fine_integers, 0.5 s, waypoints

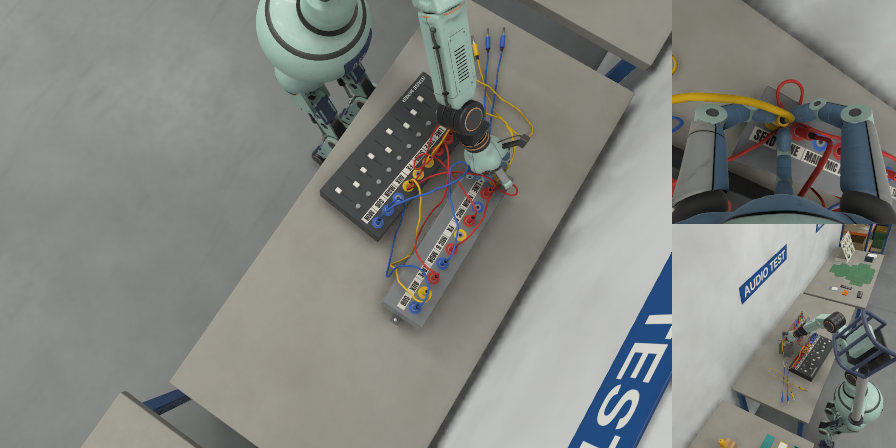R 572 -177 983, 64 4 -77, 2 -100 -4, 22, tips 0 -18 132, 16 9 133, -18 10 132. Base. Camera 433 -694 2143, -11 17 -98, 84 54 0
57239,-17713,98339,-29153,-154,-10479,2221,0,-1842,13248,1613,921,13293,-1761,1013,13240,0,0,0

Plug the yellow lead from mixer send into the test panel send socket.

57147,-17403,99472,-30133,-141,-7496,2013,0,-1742,13248,1513,921,13293,-1608,887,13275,3,5,0
